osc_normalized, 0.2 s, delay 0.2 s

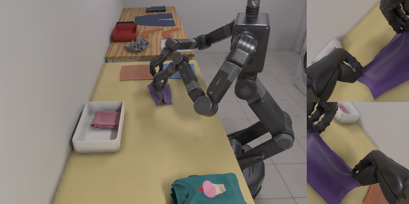R 521 33 92, 6 2 -100, 76 65 6, 0, tips 15 36 125, 22 51 126, 2 49 125, -13 47 122, -28 49 110. L 444 190 94, 5 3 -100, -97 -22 -6, 1, tips 16 -38 125, 21 -53 126, 5 -54 126, -13 -47 122, -28 -48 109. Base. Camera 32 1433 823, 29 -80 -53, -94 -33 -3

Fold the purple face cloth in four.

[0.002, -0.018, 0.132, 0.010, -0.052, -0.172, 1.00, 0.000, 0.000, 0.000, 0.000, 0.000, 0.000, 0.000, 0.000, 0.000, 0.000, 0.000, 0.000, 0.000, 0.000, 0.000, 0.104, 0.006, 0.124, 0.030, -0.052, -0.172, 1.00, 0.000, 0.000, 0.000, 0.000, 0.000, 0.000, 0.000, 0.000, 0.000, 0.000, 0.000, 0.000, 0.000, 0.000, 0.000, 0.000, 0.000, 0.000]
